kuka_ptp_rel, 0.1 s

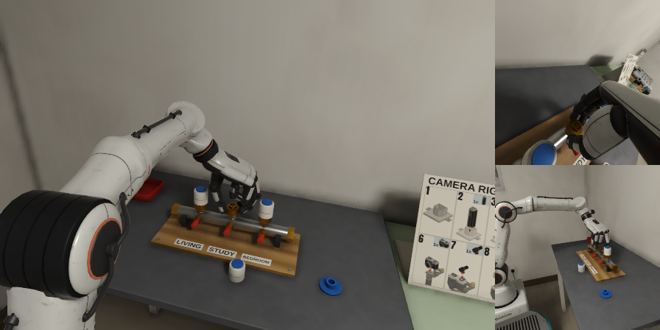R joints 5 14 81 -60 83 51, 675 -164 104, 2 0 -100, 32 -95 1, 28, tips 20 42 176, 34 91 178, 8 90 178, -15 61 79, -31 59 72. Torso joints 223. Base. Camera -55 -201 595, 90 0 -44, 4 -100 8

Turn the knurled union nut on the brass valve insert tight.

PTP_REL {A1 0.57, A2 -1.22, A3 1.60, A4 2.23, A5 -3.69, A6 -2.57}
GRIP(29.3)
SET_thumb({thumb_x 0.4, thumb_y -1.4, thumb_z 0.1})
SET_index({index_x 0.6, index_y 1.2, index_z 0.2})
SET_middle({middle_x 0.0, middle_y 1.0, middle_z -0.2})
